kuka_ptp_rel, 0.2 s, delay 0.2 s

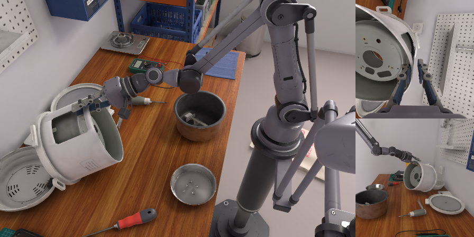R joints -9 22 142 45 28 41, 582 170 275, 82 47 -34, 29 17 94, 15. Camera 162 634 868, 18 -64 -75, -96 -27 0

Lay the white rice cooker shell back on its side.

PTP_REL {A1 1.06, A2 -0.80, A3 2.89, A4 1.02, A5 0.90, A6 -1.23}
GRIP(17.0)
